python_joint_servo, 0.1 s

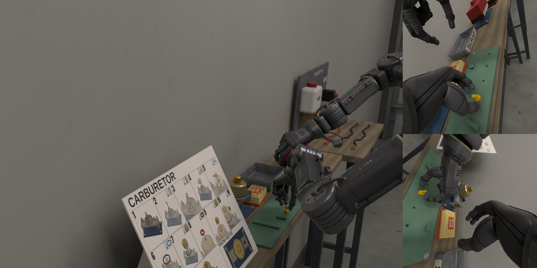R joints 99 60 -126 123 19 -30 42, 505 -182 133, 44 -13 -89, 53 84 14, 40, tips 12 14 105, 20 66 106, 6 66 105, -8 34 55, -18 33 50. L joints 42 16 -70 98 28 -65 28, 459 -76 32, -1 0 -100, -71 71 1, 26, tips 12 -20 104, 20 -59 105, 5 -59 105, -8 -34 55, -18 -33 50. Torso joints 857. Base. Camera 95 1419 661, 39 -88 -27, -91 -42 5
right.servo_j([1.722, 1.054, -2.204, 2.140, 0.332, -0.524, 0.737])
right.gripper.move(0.040)
right.move_thumb(0.012, 0.014, 0.105)
right.move_index(0.020, 0.066, 0.106)
right.move_middle(0.006, 0.066, 0.105)
right.move_ring(-0.008, 0.034, 0.055)
right.move_little(-0.018, 0.033, 0.050)
left.servo_j([0.731, 0.282, -1.219, 1.712, 0.496, -1.129, 0.487])
left.gripper.move(0.026)
left.move_thumb(0.012, -0.020, 0.104)
left.move_index(0.020, -0.059, 0.105)
left.move_middle(0.005, -0.059, 0.105)
left.move_ring(-0.008, -0.034, 0.055)
left.move_little(-0.018, -0.033, 0.050)
torso.move(0.857)
base.move(0.000, 0.000, 0.000)

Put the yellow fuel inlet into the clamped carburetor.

right.move_thumb(0.012, 0.013, 0.105)
right.move_index(0.020, 0.066, 0.105)
right.move_little(-0.017, 0.033, 0.050)
left.servo_j([0.711, 0.276, -1.228, 1.675, 0.477, -1.088, 0.479])
left.move_thumb(0.013, -0.020, 0.104)
left.move_index(0.020, -0.058, 0.106)
left.move_ring(-0.009, -0.034, 0.056)
left.move_little(-0.018, -0.033, 0.049)
